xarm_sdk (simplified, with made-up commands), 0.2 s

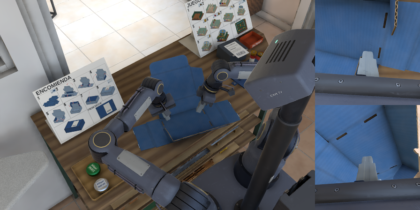R 421 -168 75, 11 33 -94, -76 63 14, 0. L 486 -39 53, -7 -25 -97, 27 93 -26, 0. Base. Camera -222 480 1150, 55 -36 -76, -59 -81 -3
right.set_servo_cartesian([421.1, -168.1, 74.8, 171.6, 18.8, -132.4])
right.set_gripper_position(0)
left.set_servo_cartesian([486.0, -39.4, 52.6, -164.8, 0.0, 163.8])
left.set_gripper_position(0)
base.move(0.0, 0.0, 0.0)

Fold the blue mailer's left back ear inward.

right.set_servo_cartesian([380.5, -188.7, 90.2, 168.3, 15.6, -145.9])
left.set_servo_cartesian([458.4, -52.7, 41.0, -164.1, -0.2, 163.8])
base.move(0.1, 0.1, 0.0)
